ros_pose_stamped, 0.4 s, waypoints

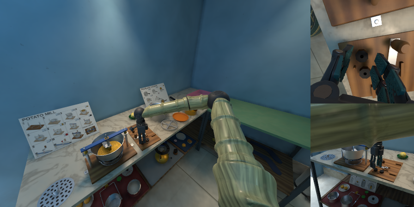R 706 -269 62, -1 0 -100, 94 -33 -1, 49. Camera 129 -48 675, 77 -46 -45, -51 -86 0
pose: {position: {x: 0.7060, y: -0.2692, z: 0.0618}, orientation: {x: -0.816, y: -0.578, z: 0.003, w: 0.002}}
gripper: {position: 0.0485}

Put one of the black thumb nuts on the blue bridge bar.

pose: {position: {x: 0.7049, y: -0.2697, z: 0.0273}, orientation: {x: -0.816, y: -0.578, z: 0.004, w: 0.005}}
